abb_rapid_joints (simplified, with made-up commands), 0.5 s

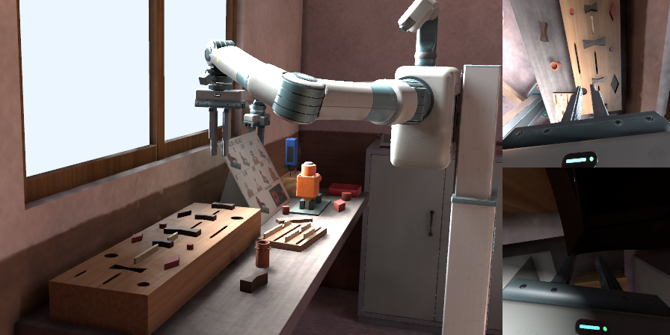R joints 87 39 -87 60 -94 88 -147, 763 -395 151, 4 -1 -100, -20 -98 0, 47. L joints 95 71 -77 108 97 -106 -47, 521 461 287, 0 0 -100, 100 10 0, 21. Torso joints 694. Base. Camera -191 1964 528, 38 -91 -17, -92 -38 2
T_ROB_R: MoveAbsJ [87.1,39.1,-86.5,60.3,-93.9,88.2,-147.3], v10, fine, tool0;
T_ROB_R: g_MoveTo 46.9;
T_ROB_L: MoveAbsJ [95.0,70.7,-77.3,107.5,96.7,-105.7,-46.6], v10, fine, tool0;
T_ROB_L: g_MoveTo 20.7;
Set_torso [694.1];
Set_base [0.0,0.0,0.0];

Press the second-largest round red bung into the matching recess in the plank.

T_ROB_R: MoveAbsJ [80.4,37.8,-87.4,57.6,-96.2,80.5,-148.4], v200, fine, tool0;
